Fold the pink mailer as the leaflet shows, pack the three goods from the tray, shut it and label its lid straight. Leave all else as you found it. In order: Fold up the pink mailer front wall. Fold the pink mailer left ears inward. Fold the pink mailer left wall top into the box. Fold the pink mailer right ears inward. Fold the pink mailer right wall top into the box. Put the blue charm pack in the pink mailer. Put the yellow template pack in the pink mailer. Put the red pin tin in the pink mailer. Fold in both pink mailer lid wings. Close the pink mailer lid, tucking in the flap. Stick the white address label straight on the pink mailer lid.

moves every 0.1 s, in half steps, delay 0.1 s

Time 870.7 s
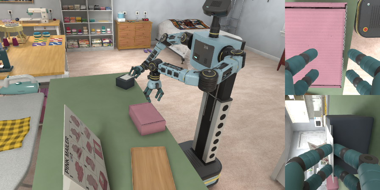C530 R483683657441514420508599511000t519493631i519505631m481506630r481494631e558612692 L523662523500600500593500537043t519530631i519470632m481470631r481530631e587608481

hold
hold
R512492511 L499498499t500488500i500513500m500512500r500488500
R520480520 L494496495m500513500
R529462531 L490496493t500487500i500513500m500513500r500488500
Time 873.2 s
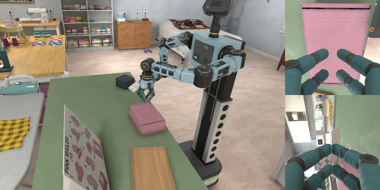C530 R508666582419516444513599508000t519493631i519505631m481506630r481494631e552625682 L510660518498600499593502537011t519514631i519486631m481486631r481514631e582606487

R534496366503512500500 L487496494
R534496366501514499500 L487496494
R532496365501514499500e491588357 L488496495499500501500
R532496365501514499500e497574350 L488496492
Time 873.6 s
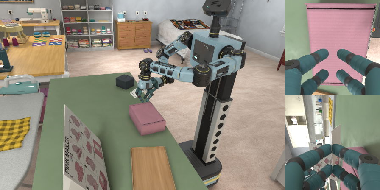C530 R512666563415516450514599508000t519493631i519505631m481506630r481494631e549638667 L508659517498600499593502537011t519514631i519486631m481486631r481514631e581605488

R535496365500514500500 L490496493
R535496365500514500500 L487496494
R535496365501514499500 L488496495
R534496366500514497500 L488496495
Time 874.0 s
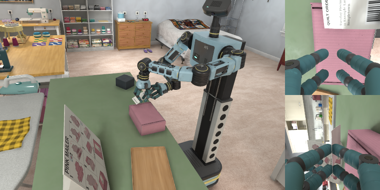C530 R516666542411516458515599507000t519493631i519505631m481506630r481494631e550649643 L506659516497600499593503537011t519514631i519486631m481486631r481514631e580605490

R531496375500512497500 L488496495
R525496409
hold
R508498483500500500500 L500498503499500501500
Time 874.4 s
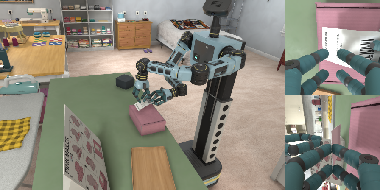C530 R521665523408517464516598507000t519493631i519505631m481506630r481494631e556652619 L504659515497600499593503537011t519514631i519486631m481486631r481514631e578604492

hold
hold
hold
R501514501501500496500 L501510499
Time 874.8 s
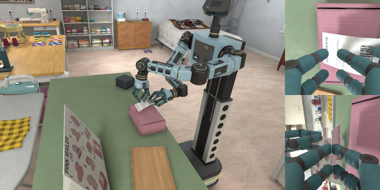C530 R521665522408518464516598507000t519493631i519505631m481506630r481494631e557652617 L504659515497600499593504537011t519514631i519486631m481486631r481514631e578604492

R501526501502502491500 L501520499
R503534503505502486500m500491496 L501528501
R506532503507500480500 L500530503
R509528505509500475500 L501532501
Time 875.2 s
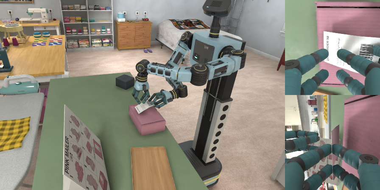C530 R521669522409523465521597508000t519493631i519505631m481506630r481494631e558652617 L503662515497600499593504537011t519514631i519486631m481486631r481514631e578605492

R509524505511500472500 L501532501
R509520505511500472500 L501532501e499510507
R507514504511500470500 L503532503e496508507
R506510503511500470500 L503532503500502500500
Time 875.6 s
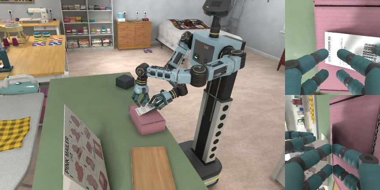C530 R522674522414538466535592514000t519493631i519505631m481506630r481494631e559653617 L503667515497600498593504537011t519514631i519486631m481486631r481514631e578608493

R504508501511500470500 L500532503
R503506503513500471500 L501532501
R503506503511500472500 L501532501
R501504501507500480500 L501528501
